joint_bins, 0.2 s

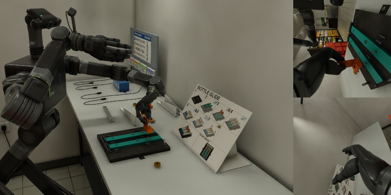R joints 96 58 -44 126 -134 92 -36, 471 -246 546, 83 54 -11, 54 -84 -8, 96, tips 15 -12 123, 21 106 124, 4 106 125, -13 107 122, -28 104 102. L joints 78 25 -78 65 134 -72 -139, 532 -4 133, 33 -67 -67, 88 47 -4, 0, tips 15 -42 124, 23 -56 125, 6 -55 125, -10 -43 56, -22 -42 51. Torso joints 314. Base. Camera 688 -1245 721, -12 93 -35, 99 13 2

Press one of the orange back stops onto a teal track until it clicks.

128 128 128 128 128 128 128 255 128 128 128 128 128 128 128 128 128 128 128 128 128 128 128 125 121 128 118 126 120 118 1 128 128 128 128 128 128 128 128 128 128 128 128 128 128 128 128 128 128 128
